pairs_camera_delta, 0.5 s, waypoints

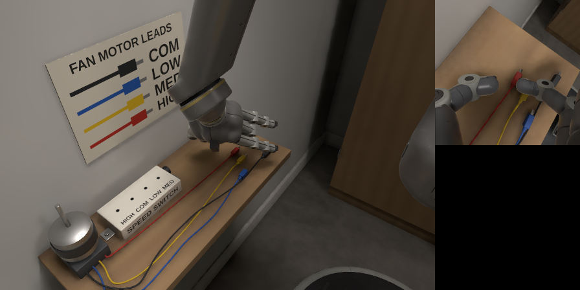R 19 -18 773, 17 25 95, 98 -2 -17, 23, tips 0 -24 158, 30 116 165, 0 22 160, -30 116 165. Camera 1399, -3 -76 -65

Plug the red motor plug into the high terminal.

position x=+28 y=+34 z=+44 rotation rx=+0.0 ry=-0.5 rz=-0.3 thumb thumb_x=+0 thumb_y=+0 thumb_z=+0 index index_x=+0 index_y=+5 index_z=-5 middle middle_x=+0 middle_y=+1 middle_z=+0 ring ring_x=+0 ring_y=+5 ring_z=-5
